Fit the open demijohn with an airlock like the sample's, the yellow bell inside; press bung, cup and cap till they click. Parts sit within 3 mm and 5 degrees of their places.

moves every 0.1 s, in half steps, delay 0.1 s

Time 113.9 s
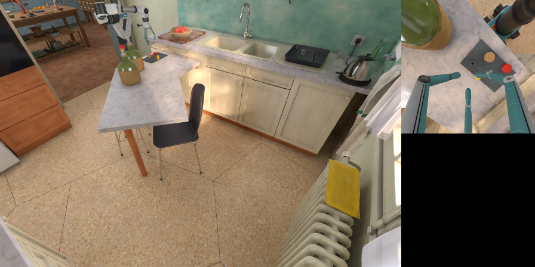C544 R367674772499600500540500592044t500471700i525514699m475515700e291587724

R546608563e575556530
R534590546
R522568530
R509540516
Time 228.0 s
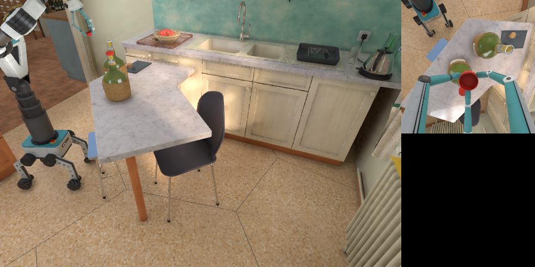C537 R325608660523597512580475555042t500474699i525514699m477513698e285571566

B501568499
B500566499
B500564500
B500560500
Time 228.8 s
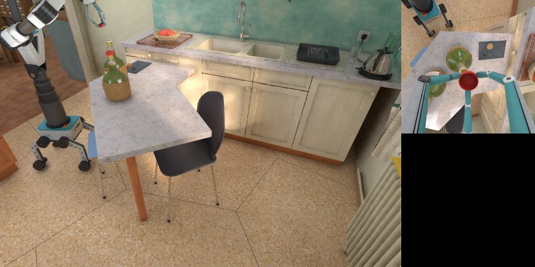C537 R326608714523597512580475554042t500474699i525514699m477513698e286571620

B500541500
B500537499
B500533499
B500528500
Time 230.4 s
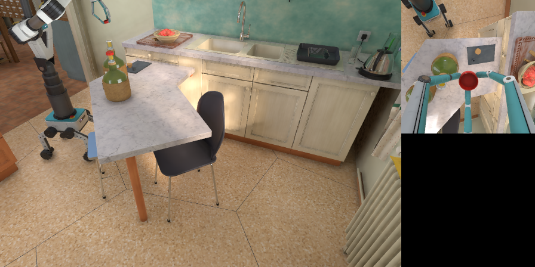C537 R327608738523597511583474549042t500474699i525514699m477513698e283571651

B491541438
B491545431
B491547427
B491547427
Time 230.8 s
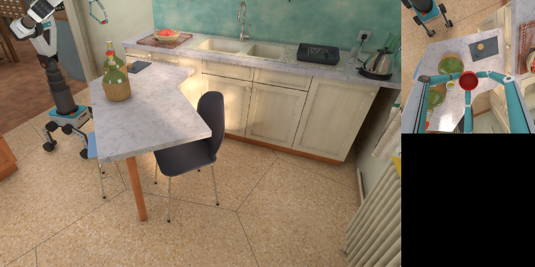C537 R324608732525597506591475533042t500474699i525514699m477513698e266571655

B491544430
B491540436
B492535444
B494529455
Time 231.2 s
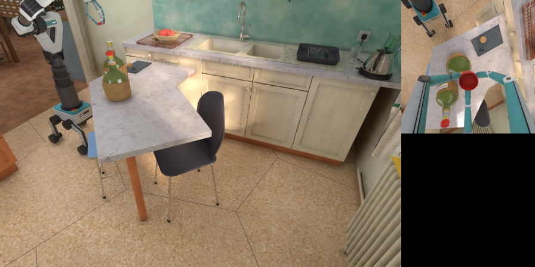C537 R321608724526597501596475514042t500474699i525514699m477513698e247571659

B496520469
B498511484
B499506495
B501512500
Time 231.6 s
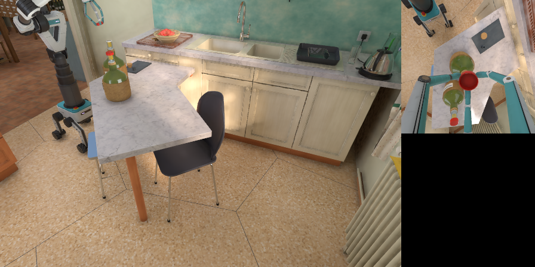C537 R319608721525597498597475506042t500474699i525514699m477513698e238571663

B501526501
B502541501
B502552500
B503559500
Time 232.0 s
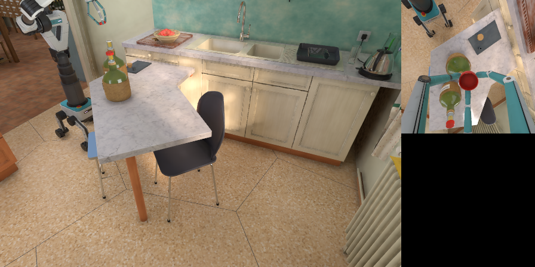C537 R325608729526597500596474506042t500474699i525514699m477513698e244571672

B503562500
B503560500
B503554500
B502547501
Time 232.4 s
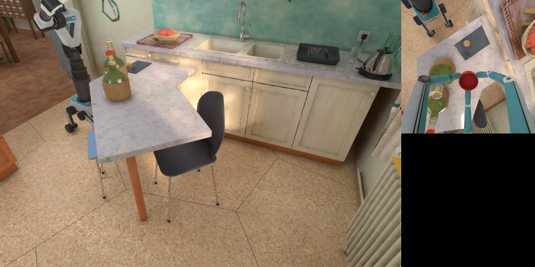C537 R342608755525597498597475506042t500474699i525514699m477513698e260571695

B502537501
B501525500
B501511500
hold
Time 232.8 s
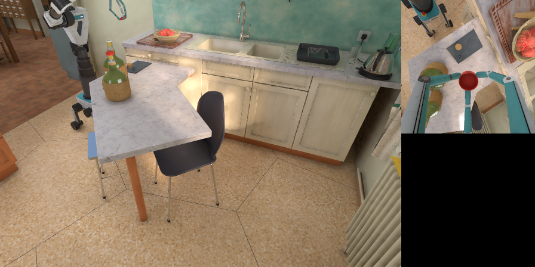C537 R350608767525597498597475506042t500474699i525514699m477513698e268571707

hold
hold
hold
hold
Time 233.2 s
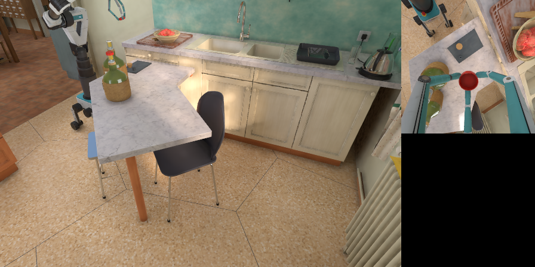C537 R348608764526597499596474506042t500474699i525514699m477513698e267572706

hold
hold
hold
hold
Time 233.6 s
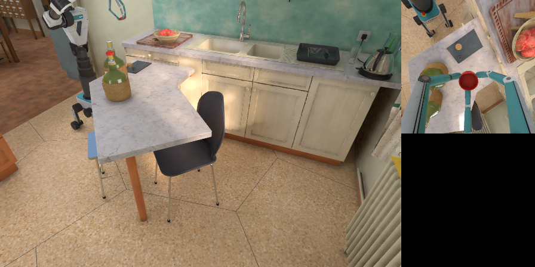C537 R349608765525597499597475506042t500474699i525514699m477513698e269571708

R494494485508498497500
R490490465515498494500
R480494435531496488500
R473502413543494484500
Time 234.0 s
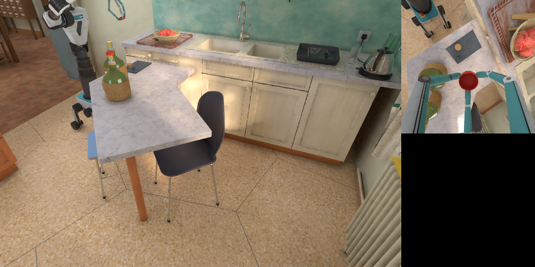C537 R348607762528596504596472506042t500474699i525514699m477513698e266573705

R470512398555492480500
R471518395562490480500
R471522400563488478500e381624408
R475526404563488478500e383620427
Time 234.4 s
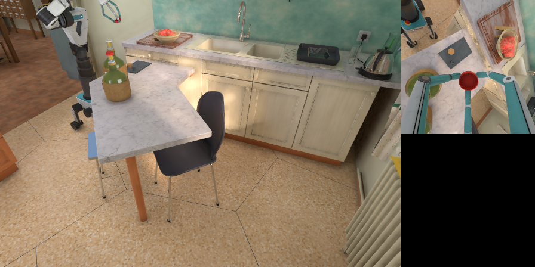C537 R344609747537586535592461499042t500474699i525514699m477513698e250589686

R476528409563488478500e391612446
R477532410565488480500
R478534412565488480500
R478538412563488481500
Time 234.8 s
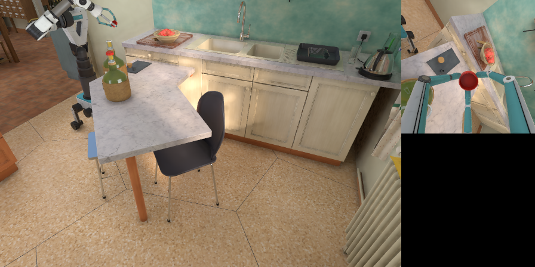C537 R340613733542561566587452489042t500474699i525514699m477513698e231609675

R478542412563488481500
R478548409563486481500
R479556414561486482500
R481560423555488484500e509598519
